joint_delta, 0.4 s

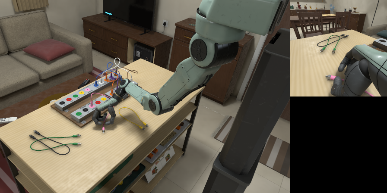R joints 23 24 54 49 -90 -58, 568 -14 22, -35 44 -83, 76 65 3, 7, tips 23 37 129, 24 75 130, 8 52 89, -14 48 80. Torso joints 744. Base. Camera -118 680 931, 43 -69 -58, -81 -58 9

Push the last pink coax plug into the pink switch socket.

R490493469499526469501t500500500i500500500m500500499r500500500 B500500500
